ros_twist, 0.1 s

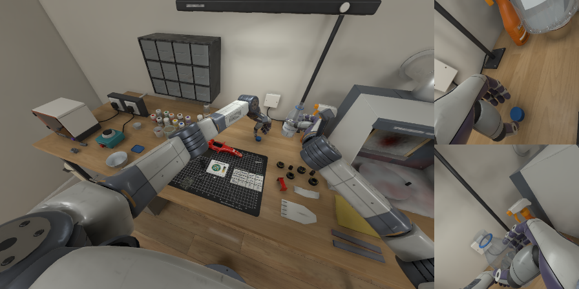R 678 -102 223, 74 62 -26, 64 -77 0, 48, tips 15 12 124, 21 75 125, 4 75 125, -13 75 122, -27 70 109. L 758 11 51, 0 0 -100, -71 71 0, 44, tips 15 -17 124, 21 -76 125, 4 -76 125, -12 -77 122, -27 -79 109. Base. Head 20 45. Camera 127 28 557, 66 24 -71, 34 -94 0

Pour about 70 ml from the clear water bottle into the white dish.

right_twist: {linear: {x: 0.000, y: 0.000, z: 0.000}, angular: {x: 0.00, y: 0.00, z: 0.00}}
right_gripper: {position: 0.033}
right_thumb: {thumb_x: 0.000, thumb_y: 0.000, thumb_z: 0.000}
right_index: {index_x: 0.000, index_y: 0.000, index_z: 0.000}
right_middle: {middle_x: 0.000, middle_y: 0.000, middle_z: 0.000}
right_ring: {ring_x: 0.000, ring_y: 0.000, ring_z: 0.000}
right_little: {little_x: 0.000, little_y: 0.000, little_z: 0.000}
left_twist: {linear: {x: -0.005, y: 0.005, z: -0.084}, angular: {x: 0.00, y: 0.00, z: 0.00}}
left_gripper: {position: 0.044}
left_thumb: {thumb_x: 0.000, thumb_y: 0.000, thumb_z: 0.000}
left_index: {index_x: 0.000, index_y: 0.000, index_z: 0.000}
left_middle: {middle_x: 0.000, middle_y: 0.000, middle_z: 0.000}
left_ring: {ring_x: 0.000, ring_y: 0.000, ring_z: 0.000}
left_little: {little_x: 0.000, little_y: 0.000, little_z: 0.000}
cmd_vel: {linear: {x: 0.000, y: 0.000}, angular: {z: 0.00}}
head: {pan: 0.00, tilt: 0.00}
